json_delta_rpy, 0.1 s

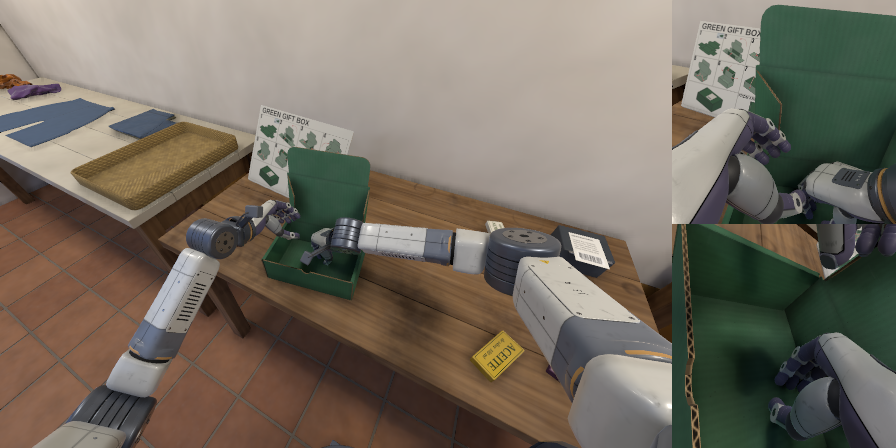R 612 -34 16, 3 -3 -100, 90 44 2, 16, tips 16 34 122, 20 64 123, 4 67 124, -12 70 121, -27 72 109. L 618 38 160, 13 -70 -70, -98 1 -19, 46, tips 14 -17 124, 21 -77 125, 4 -79 126, -13 -77 122, -27 -79 109. Base. Head -7 45. Camera 126 -10 640, 71 -9 -70, -12 -99 0

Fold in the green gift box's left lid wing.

{"right": {"grip": 0.29}}
